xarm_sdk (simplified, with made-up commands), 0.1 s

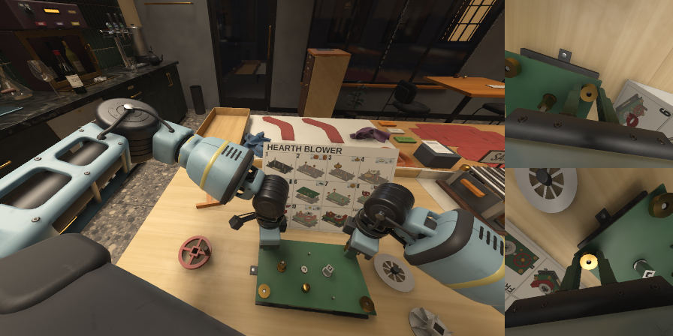R 485 -154 68, 0 0 -100, -98 20 0, 27. L 422 77 68, 0 0 -100, 93 36 0, 27. Base. Camera 185 30 560, 71 27 -65, 36 -93 0
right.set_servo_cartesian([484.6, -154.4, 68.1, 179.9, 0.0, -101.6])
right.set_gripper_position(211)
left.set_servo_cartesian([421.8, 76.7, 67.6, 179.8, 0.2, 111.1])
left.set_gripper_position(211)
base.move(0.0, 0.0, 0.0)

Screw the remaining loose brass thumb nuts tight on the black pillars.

right.set_servo_cartesian([484.6, -154.4, 69.2, 179.9, 0.0, -103.7])
right.set_gripper_position(134)
left.set_servo_cartesian([420.9, 76.4, 68.6, 179.8, 0.1, 108.6])
left.set_gripper_position(134)
